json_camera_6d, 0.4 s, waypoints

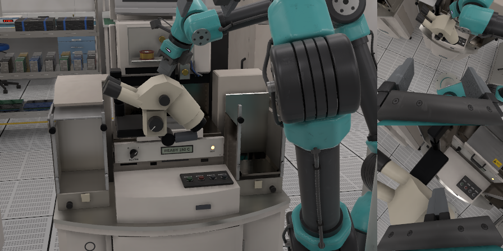R -69 -159 1462, -43 73 54, 49 -32 81, 0. L 35 -256 1086, -32 48 82, 91 -10 41, 94. Camera 1557, 0 -95 -32
{"right": {"position": [-0.069, -0.159, 1.462], "rotation": [-0.762, -0.610, 0.219, 0.487, -0.316, 0.815], "gripper": 0.000}, "left": {"position": [0.035, -0.256, 1.086], "rotation": [-0.280, -0.871, 0.404, 0.905, -0.099, 0.413], "gripper": 0.094}}

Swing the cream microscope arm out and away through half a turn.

{"right": {"position": [-0.133, -0.140, 1.410], "rotation": [-0.601, -0.650, 0.466, 0.675, -0.099, 0.732], "gripper": 0.000}, "left": {"position": [0.035, -0.256, 1.086], "rotation": [-0.280, -0.871, 0.404, 0.905, -0.099, 0.413], "gripper": 0.094}}
